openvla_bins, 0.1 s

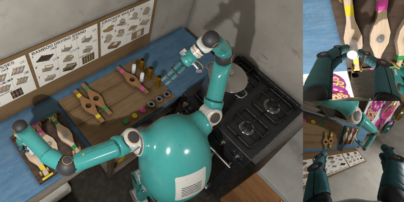R 76 -114 1246, -71 58 41, -20 39 -90, 126, tips 0 -75 146, 12 74 147, -12 74 147. L -647 247 1513, -16 54 83, 86 -34 39, 18, tips 0 18 146, 12 -17 146, -12 -17 146. Base. Camera 1600, 13 -54 -83

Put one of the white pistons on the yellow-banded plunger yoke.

128 128 128 128 128 128 255 128 128 128 128 128 128 128 128 128 128 128 128 122 154 166 6 128 128 128 128 128 128 128 128 128 128 128 128
